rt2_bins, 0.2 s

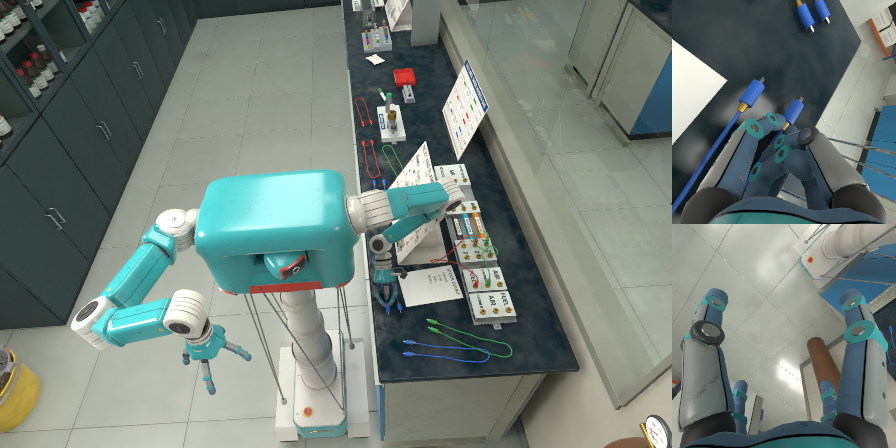R 401 -120 1290, 0 0 -100, 0 100 0, 126, tips 0 -73 123, 72 0 123, 0 72 123, -72 0 123. L 29 316 874, 71 3 -71, 70 5 71, 0, tips 0 -17 97, 7 0 124, 0 16 70, -8 0 124. Base. Camera 849 227 2226, -67 -5 -74, 3 100 -8

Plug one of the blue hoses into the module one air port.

0 128 128 128 128 128 128 0 128 128 128 128 128 128 128 128 128 128 128 128 128 128 122 128 128 128 255 128 128 128 128 128 128 128 128 128 128 128 128 128 128 128
